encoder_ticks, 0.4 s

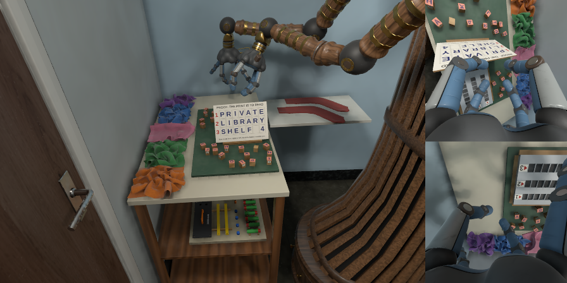R joints 75 38 -67 85 35 -100 -55, 600 -585 942, 0 0 -100, 66 75 0, 28, tips 0 -24 179, 146 0 158, 0 24 179, -146 0 158. L joints -75 37 24 68 -49 -97 -88, 558 -292 1008, 47 31 -82, 56 61 55, 55, tips 0 38 179, 37 0 179, 0 -37 179, -37 0 179. Torso joints 556. Base. Camera 575 835 1484, 9 -83 -55, -100 -6 -8
2906,2481,1282,3017,2447,915,1423,28,0,-24,179,146,0,158,0,24,179,-146,0,158,1200,2468,2319,2817,1491,947,1042,55,0,38,179,37,0,179,0,-37,179,-37,0,179,556,0,0,2048

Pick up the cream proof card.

2906,2481,1282,3017,2446,916,1423,28,0,-24,179,145,0,157,0,24,178,-145,0,157,1207,2479,2306,2781,1470,936,1034,56,0,38,179,38,0,179,0,-38,179,-37,0,179,556,0,0,2048
